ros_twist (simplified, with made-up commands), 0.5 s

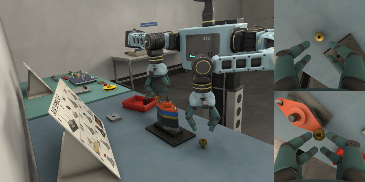R 456 9 1022, 0 0 -100, 50 -86 0, 29, tips 19 -23 131, 19 23 131, -19 9 126, -19 -11 127. L 465 231 941, 0 0 -100, 63 -78 0, 39, tips 19 28 131, 19 -28 131, -19 -28 132, -19 28 131. Base. Camera 1026 597 1297, -58 -76 -30, -77 63 -11

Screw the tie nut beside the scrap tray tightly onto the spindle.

right_twist: {linear: {x: 0.026, y: 0.016, z: 0.024}, angular: {x: 0.01, y: 0.01, z: 2.10}}
right_gripper: {position: 0.015}
right_thumb: {thumb_x: 0.000, thumb_y: 0.016, thumb_z: -0.002}
right_index: {index_x: 0.000, index_y: -0.017, index_z: -0.002}
right_middle: {middle_x: 0.000, middle_y: 0.002, middle_z: 0.005}
right_ring: {ring_x: 0.000, ring_y: 0.001, ring_z: 0.005}
left_twist: {linear: {x: 0.000, y: 0.000, z: 0.000}, angular: {x: 0.00, y: 0.00, z: 0.00}}
left_gripper: {position: 0.039}
left_thumb: {thumb_x: 0.000, thumb_y: 0.000, thumb_z: 0.000}
left_index: {index_x: 0.000, index_y: 0.000, index_z: 0.000}
left_middle: {middle_x: 0.000, middle_y: 0.000, middle_z: 0.000}
left_ring: {ring_x: 0.000, ring_y: 0.000, ring_z: 0.000}
cmd_vel: {linear: {x: 0.000, y: 0.000}, angular: {z: 0.000}}
